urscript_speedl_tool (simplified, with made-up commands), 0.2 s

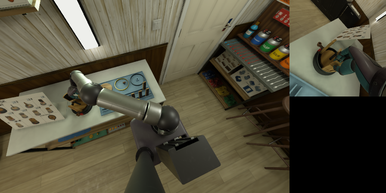R -555 744 355, 0 100 4, -89 2 -46, 7, tips 15 35 125, 24 57 126, 6 57 126, -10 43 56, -22 42 51. Base. Camera 919, 0 90 43, 100 0 0

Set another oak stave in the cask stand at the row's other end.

speedl(in_tool([-0.016, -0.005, 0.002, -0.03, 0.15, 0.00]), a=5)
rq_move(255)
set_thumb([0.000, 0.000, 0.000])
set_index([0.000, 0.000, 0.000])
set_middle([0.000, 0.000, 0.000])
set_ring([0.000, 0.000, 0.000])
set_little([0.000, 0.000, 0.000])
set_base([0.000, 0.000, 0.00])
